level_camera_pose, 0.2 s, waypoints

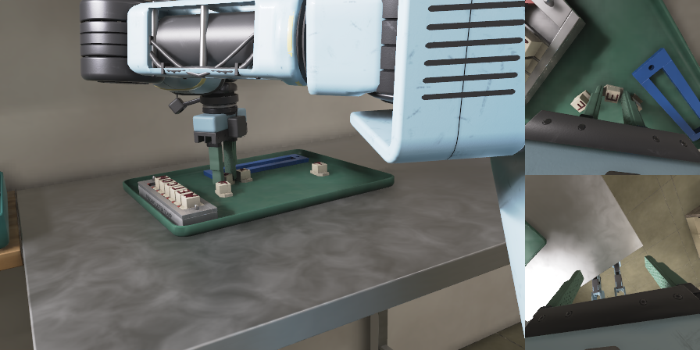R 508 -5 810, 0 100 0, 100 0 7, 110. L -85 239 892, -1 100 0, 47 0 88, 33. Base. Camera 263, -1 26 97, 100 5 0
R627499452500600500600500507110 L479560473499600500547500588033 B500500500

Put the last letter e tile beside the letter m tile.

L479560473500600500547500588000
